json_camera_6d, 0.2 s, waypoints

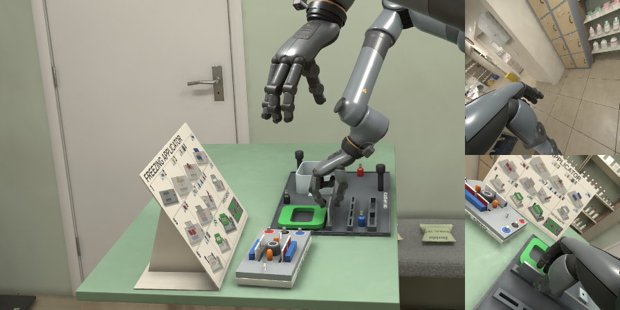R 246 116 1878, 6 95 29, -98 0 21, 18, tips 17 29 124, 25 64 125, 6 64 125, -13 40 66. L 104 -82 1210, 7 95 30, 71 -25 66, 96, tips 17 13 122, 29 -106 123, 6 -107 125, -18 -107 121. Camera 748, -7 -95 -29
{"right": {"position": [0.246, 0.116, 1.878], "rotation": [-0.200, 0.300, -0.933, -0.978, 0.001, 0.210], "gripper": 0.018, "thumb": [0.017, 0.029, 0.124], "index": [0.025, 0.064, 0.125], "middle": [0.006, 0.064, 0.125], "ring": [-0.013, 0.040, 0.066]}, "left": {"position": [0.104, -0.082, 1.210], "rotation": [-0.701, -0.167, 0.694, 0.711, -0.252, 0.657], "gripper": 0.096, "thumb": [0.017, 0.013, 0.122], "index": [0.029, -0.106, 0.123], "middle": [0.006, -0.107, 0.125], "ring": [-0.018, -0.107, 0.121]}}

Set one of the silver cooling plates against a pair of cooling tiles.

{"right": {"position": [0.246, 0.116, 1.878], "rotation": [-0.209, 0.301, -0.931, -0.976, -0.004, 0.218], "gripper": 0.009, "thumb": [0.017, 0.035, 0.124], "index": [0.024, 0.058, 0.125], "middle": [0.006, 0.059, 0.125], "ring": [-0.013, 0.040, 0.066]}, "left": {"position": [0.104, -0.082, 1.210], "rotation": [-0.703, -0.166, 0.692, 0.708, -0.254, 0.659], "gripper": 0.096, "thumb": [0.017, 0.013, 0.122], "index": [0.029, -0.106, 0.123], "middle": [0.006, -0.107, 0.125], "ring": [-0.018, -0.107, 0.121]}}
